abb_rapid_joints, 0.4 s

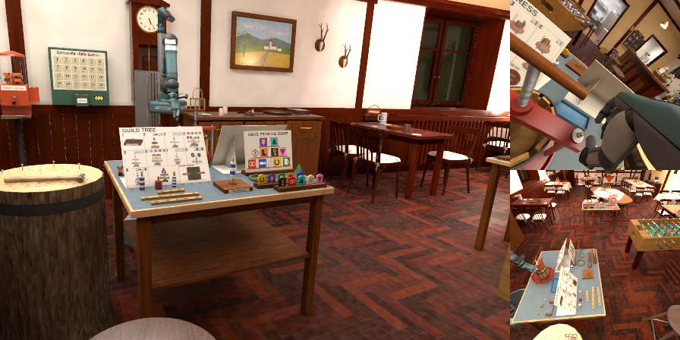R joints 67 25 120 -2 0, 281 -476 1023, 0 0 -100, 40 -92 0, 16, tips 17 25 107, 17 69 108, 6 43 74. Torso joints 724. Base. Camera 1008 -2580 1311, -11 96 -25, 99 13 5
MoveAbsJ [66.8,25.0,119.9,-1.8,-0.2], vmax, fine, tool0;
g_MoveTo 15.8;
Set_thumb [17.1,25.3,106.7];
Set_index [17.0,68.7,108.1];
Set_middle [6.2,43.5,74.0];
Set_torso [723.9];
Set_base [0.0,0.0,0.0];

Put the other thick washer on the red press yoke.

MoveAbsJ [73.4,32.5,109.2,1.4,0.0], vmax, fine, tool0;
g_MoveTo 17.0;
Set_thumb [17.1,24.3,106.7];
Set_index [17.0,69.3,108.1];
Set_middle [6.3,43.5,74.0];
